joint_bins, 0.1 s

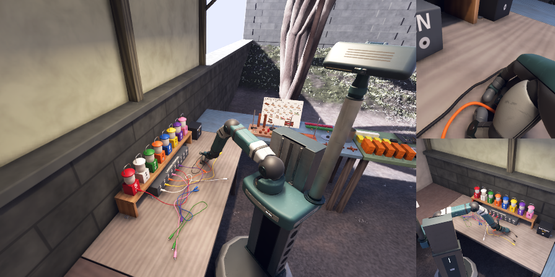R joints 95 74 80 -20 44, 33 -686 756, 39 -32 -87, -62 -78 1, 5, tips 18 30 106, 19 56 107, 7 44 74. Torso joints 688. Base. Camera 709 447 1752, -47 -72 -51, -84 54 2

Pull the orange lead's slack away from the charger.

128 128 128 128 128 13 128 128 128 128 128 128 128 128 128 128 128 128 128
